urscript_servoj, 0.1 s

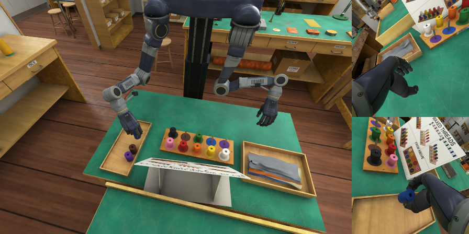R joints 49 27 -41 85 50 -86 -58, 491 -238 113, 0 0 -100, 58 82 0, 31, tips 15 23 124, 24 68 125, 7 69 126, -10 41 57, -22 41 52. L joints -12 6 98 107 33 -107 -73, 235 426 96, 0 -12 -99, -100 0 0, 47, tips 15 -16 124, 21 -78 125, 4 -78 125, -13 -78 122, -28 -80 109. Torso joints 674. Base. Camera 924 78 836, -62 -14 -77, -22 98 0
servoj([0.8539, 0.4791, -0.7102, 1.4833, 0.8755, -1.5033, -1.0098]) # right
rq_move(174) # right
set_thumb([0.015, 0.023, 0.124]) # right
set_index([0.024, 0.068, 0.125]) # right
set_middle([0.007, 0.069, 0.126]) # right
set_ring([-0.010, 0.041, 0.057]) # right
set_little([-0.022, 0.041, 0.052]) # right
servoj([-0.2128, 0.1058, 1.7115, 1.8721, 0.5789, -1.8632, -1.2827]) # left
rq_move(131) # left
set_thumb([0.015, -0.016, 0.124]) # left
set_index([0.021, -0.078, 0.125]) # left
set_middle([0.004, -0.078, 0.125]) # left
set_ring([-0.013, -0.078, 0.122]) # left
set_little([-0.028, -0.080, 0.109]) # left
set_torso([0.674])
set_base([0.000, 0.000, 0.0000])

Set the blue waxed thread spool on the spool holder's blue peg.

servoj([0.8081, 0.4573, -0.7222, 1.5968, 0.8360, -1.5309, -0.8790]) # right
rq_move(213) # right
set_thumb([0.016, 0.034, 0.122]) # right
set_index([0.023, 0.063, 0.124]) # right
set_middle([0.006, 0.063, 0.124]) # right
set_ring([-0.010, 0.043, 0.056]) # right
set_little([-0.021, 0.041, 0.052]) # right
servoj([-0.2114, 0.1045, 1.7097, 1.8715, 0.5800, -1.8626, -1.2822]) # left
rq_move(132) # left
set_little([-0.027, -0.080, 0.109]) # left
